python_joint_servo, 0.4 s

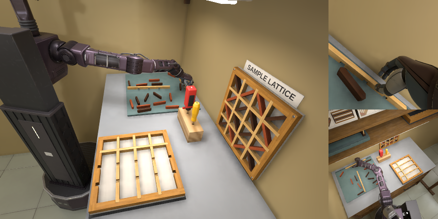R joints 9 84 -23 54 54 -40 57, 351 -755 54, 7 -18 -98, 36 -91 19, 19, tips 13 23 104, 20 55 105, 6 55 106, -9 34 55, -18 33 50. Torso joints 633. Base. Camera -668 -736 614, 79 10 -61, 16 -99 5
arm.servo_j([0.157, 1.474, -0.409, 0.941, 0.940, -0.692, 0.993])
arm.gripper.move(0.019)
arm.move_thumb(0.013, 0.023, 0.104)
arm.move_index(0.020, 0.055, 0.105)
arm.move_middle(0.006, 0.055, 0.106)
arm.move_ring(-0.009, 0.034, 0.055)
arm.move_little(-0.018, 0.033, 0.050)
torso.move(0.633)
base.move(0.000, 0.000, 0.000)

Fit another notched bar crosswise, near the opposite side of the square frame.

arm.servo_j([0.189, 1.410, -0.409, 0.891, 0.887, -0.671, 0.978])
arm.move_thumb(0.012, 0.023, 0.105)
arm.move_little(-0.017, 0.033, 0.050)
